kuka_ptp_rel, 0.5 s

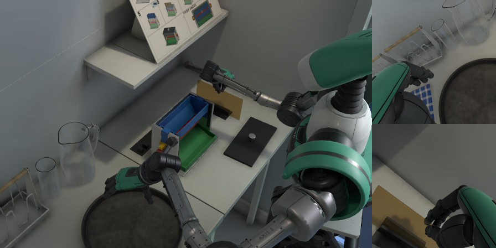R joints 19 19 5 80 -29 -101 85, 432 -503 113, -8 -13 -99, -20 -97 15, 0, tips 15 41 124, 23 54 126, 6 54 125, -9 40 58, -21 40 53. L joints 67 61 -76 114 -135 67 -121, 502 206 244, 0 0 -100, -100 0 0, 96, tips 15 12 123, 21 -106 124, 4 -106 125, -13 -107 122, -28 -104 102. Torso joints 356. Base. Camera 130 990 1360, 20 -69 -69, -94 -33 6

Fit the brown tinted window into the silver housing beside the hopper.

R: PTP_REL {A1 -6.38, A2 2.75, A3 1.26, A4 14.42, A5 3.36, A6 -4.99, A7 -5.85}
R: SET_ring({ring_x -1.0, ring_y 0.8, ring_z -0.4})
R: SET_little({little_x -0.5, little_y 1.3, little_z -1.2})
L: PTP_REL {A1 0.00, A2 0.12, A3 0.02, A4 0.19, A5 -0.03, A6 0.03, A7 0.07}
